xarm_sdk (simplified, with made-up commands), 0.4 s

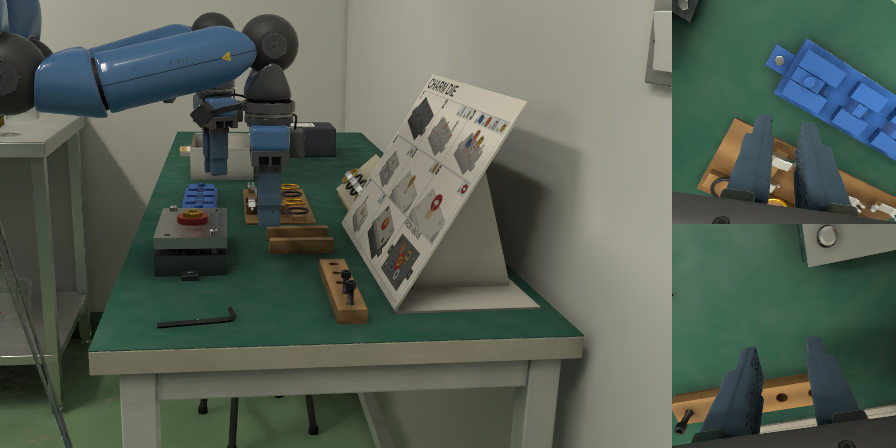R 528 -155 98, 0 0 -100, -1 100 0, 35. L 448 178 97, 0 1 -100, -36 93 1, 21. Base. Camera 489 -1188 361, 12 96 -26, 99 -12 2
right.set_servo_cartesian([527.7, -155.3, 97.6, 179.9, 0.0, -179.6])
right.set_gripper_position(316)
left.set_servo_cartesian([447.9, 177.9, 97.3, 179.6, 0.3, -159.1])
left.set_gripper_position(188)
base.move(0.0, 0.0, 0.0)

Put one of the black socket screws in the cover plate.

right.set_servo_cartesian([597.4, -227.8, 97.6, 179.7, 0.4, -179.6])
right.set_gripper_position(234)
left.set_servo_cartesian([447.8, 177.9, 97.2, 179.6, 0.3, -159.1])
base.move(-0.1, 0.0, 0.0)
